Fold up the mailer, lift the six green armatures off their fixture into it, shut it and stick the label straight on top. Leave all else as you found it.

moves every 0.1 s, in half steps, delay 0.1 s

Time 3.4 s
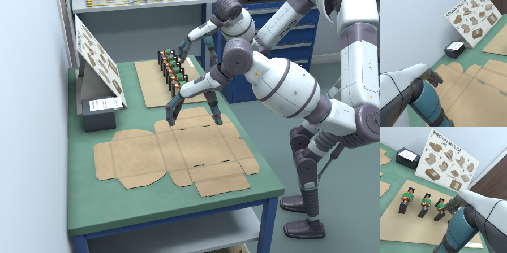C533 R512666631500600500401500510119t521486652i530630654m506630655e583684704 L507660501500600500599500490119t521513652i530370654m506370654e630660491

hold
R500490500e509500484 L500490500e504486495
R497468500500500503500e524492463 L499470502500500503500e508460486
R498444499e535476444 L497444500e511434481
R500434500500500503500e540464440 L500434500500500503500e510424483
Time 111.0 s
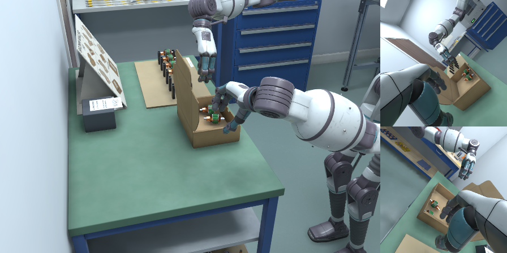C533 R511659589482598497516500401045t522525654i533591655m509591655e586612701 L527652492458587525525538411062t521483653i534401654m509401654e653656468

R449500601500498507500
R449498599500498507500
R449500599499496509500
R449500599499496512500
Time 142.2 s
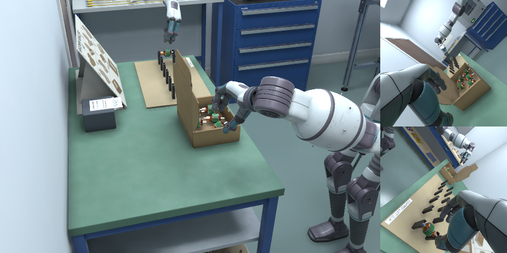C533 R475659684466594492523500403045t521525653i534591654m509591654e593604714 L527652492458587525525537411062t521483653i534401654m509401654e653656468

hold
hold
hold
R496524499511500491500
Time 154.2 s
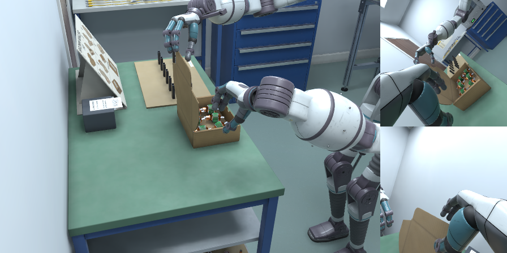C533 R494628554491573432440441446061t521518653i534598655m509599655e585624690 L527652492458587525525537411062t521483653i534401654m509401654e652656469

R500530493493488513500t500509500i499496500m500496499
R505516496490484525500t500502500i500497500m500497500
R508510499488482531500t500504500i500497500m500497500
R507506500486480529500t501511498i500494499m500493499
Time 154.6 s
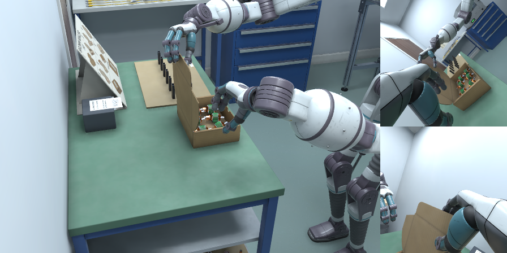C533 R494633552490568428451433444052t521523653i534595655m509595654e589635685 L527652492458587525525537411062t521483653i534401654m509401654e652656469

R507506500485478528500t501513498i499493499m500493498
R506506502481478526500t500509499
R506508502478478526500t499491502i500502501m500503501
R506508505477480525500t498488502
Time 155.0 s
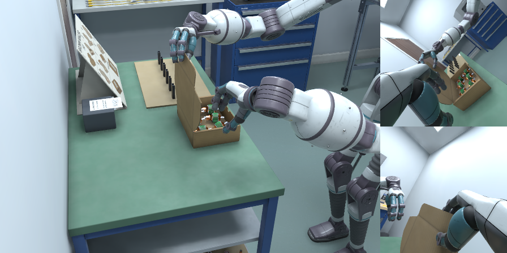C533 R496633552489558419473420447036t523533652i533590654m509588653e594649673 L527652492458587525525537411062t521483653i534401654m509401654e652656469

R508508506477478525500t497488501
R508508506480476525500t496492500i501500500e498518444
R505508506484472526500e483500448
R504510505490470525500t495497500
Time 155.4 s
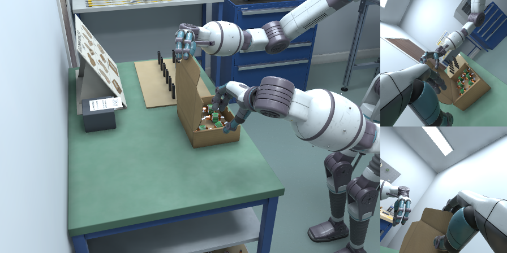C533 R498634553493544410495410457052t525521653i533595655m509592654e595654662 L527652492458587525525537411062t521483653i534401654m509401654e652656469

R503512502491468526500t493498500i501497500
R503512500498468526500t495503500m500499500
R503512500505470528500t495507499i500494499m500497499
R504510498512472528500t496511498i500492498m500495499
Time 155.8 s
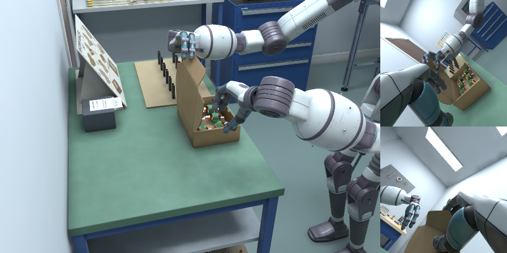C533 R499635554504539408518409462051t526523654i533597655m509591654e588649654 L527652492458587525525537411062t521483653i534401654m509401654e652657469

R505510496519474528500
R507510497525478528500t496505499i500492499m500499500
R507512500530484527500t496500500i500494500m500501500
R507516500534492525500t496497500i500496500m500502500
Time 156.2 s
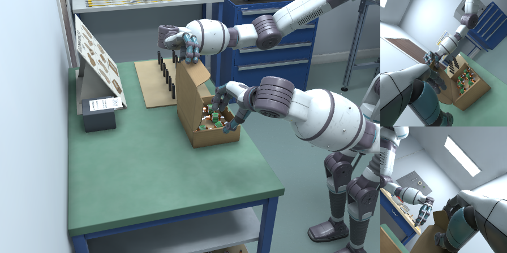C533 R501638554509551414539419456040t526531652i533595654m509588653e582641653 L527652492458587525525537411062t521483653i534401654m509401654e652656469

R505518504536500521500t496495501i501497500m500502501e488468538
R503524507537508517500i501499500m500502501e495476548
R500528517535512513500t497495501e500484554 L497500500500502500500t501499500i500501500
R497524549526510509500e508490560 L494502501496514502500
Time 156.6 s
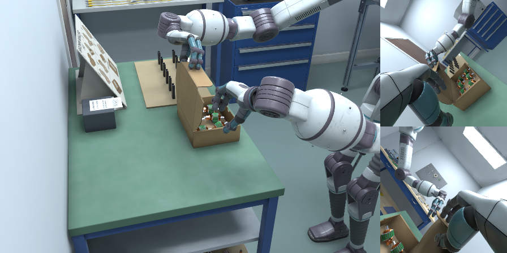C533 R502641555499569428548437439045t523528653i534594655m509592654e581636661 L527652492458587525524538411062t521483653i534401654m509401654e652656469

R491518587515506506500t498497500m500497500e513490568 L490502500494528505500t500498500m500501500
R482510610510502510500t499498500e513484571 L486496499491536509500t500496500i500501500
R476508608511500515500t500502500i500499500m500498499 L484498501490536507500t500499500i500501500
R472508576511492523500t500499500i500498500m500494499 L483500503489536509500t500498500i500501500m500501500
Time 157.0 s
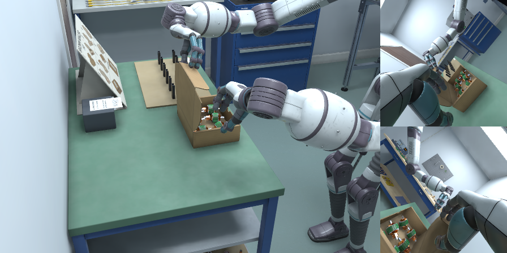C533 R500643571492575434549446432050t521525653i534593655m509598656e583634674 L526652492459586529506534406058t521481653i534402655m509402654e645651468

R470510538512486528500m500497499 L484498501489536509500t500494500i500504500m500504500
R474512508511480530500m500496500 L483500500490536510500t500499500i500503500m500503500
R477520501510476527500m500498500 L477502501491534513500t500495500i500503500m500503500
R480522503508474526500 L469502509493532517500t500501500i500501500m500501500
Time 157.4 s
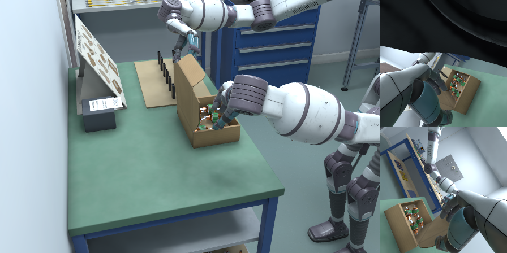C533 R494646579484576438565460435048t521524653i534592655m509593655e580630672 L523652492461586533480527406052t522478653i534405655m509405654e636643468

R481522506506474526500 L461502516492526521500t500498500i500504500m500504500
R484522506506474526500i500499500 L461506526498510526500t500495500
R486522502507476525500 L467510533505496528500t499500500i500501500m500501500
R493512500506484516500 L482512524506492519500t500498500i500501500m500501500
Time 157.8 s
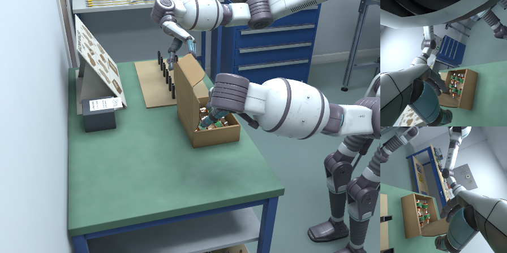C533 R491650580482575437582476448047t521524653i534591655m509592655e576626667 L515653497452580537463520409045t522474653i534409655m509409654e632642472

Rt500501500 L493502507t500501500
R500500500 L500498500500498503500
hold
hold
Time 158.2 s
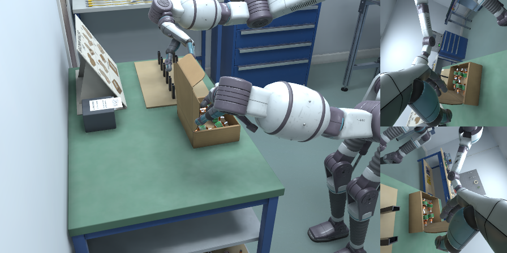C533 R490651580481576437585481451047t521525653i534591655m509592655e575625666 L513653498446576537465519408045t521475653i534409655m509409654e633644473

R500500500500500500500
L498500499
R498500499 L498498499
hold
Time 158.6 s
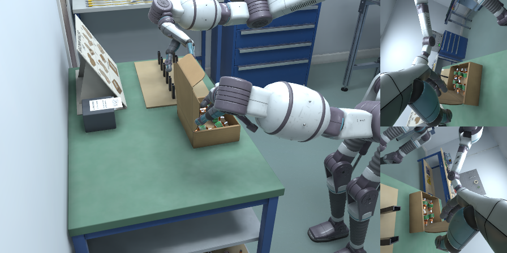C533 R490651580481576437585481451046t521525653i534591655m509592655e575625666 L513654498446576537465519408045t521475653i534410655m509409654e633644473

hold
hold
R489514492496488499500t500498500i500502500m500501500 L493510503504512505500t500502500i500498500m500498500
R481524479490478500500 L483518507507520507500
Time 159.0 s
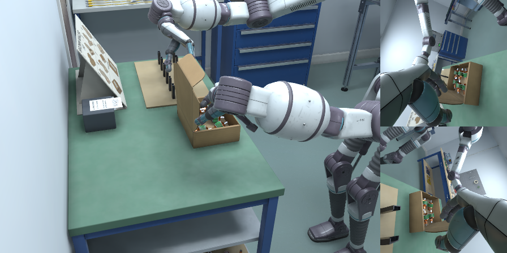C533 R490651580481576437585481452046t521525653i534591655m509592655e574624664 L513653499446576537465519409045t521475653i534409655m509409654e632643473

R484528457487478498500t500499500i500501500 L470524521511520508500
R498524442490490497500t500501500i500499500m500499500 L466526537513510507500t501500500
R512516442491504499500 L477516550510500507500t500499500
R523506455493518500500e527546527 L491506553506490505500i500501500m500501500
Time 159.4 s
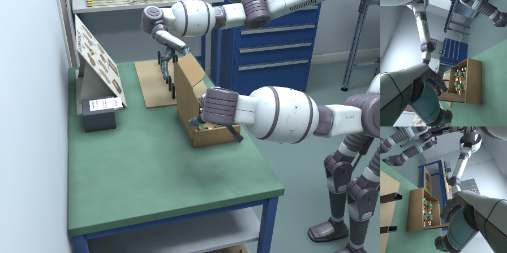C533 R488656570490570429590476464048t521524653i534592655m509592655e571623651 L507658504447569549454524415049t521476653i534408655m509407654e626641479

R526500474494528501500i500499500 L501498543503480502500t500497500
R522496486496532502500t500501500i500499500m500499500 L505498531502474501500t500499500
R519500494497534500500t500504500i500498500m500498500 L507502517500474500500t500498500i500501500m500501500
R515502496496536499500t500501500i500499500 L509504509500476500500t500494499i500503499m500503499
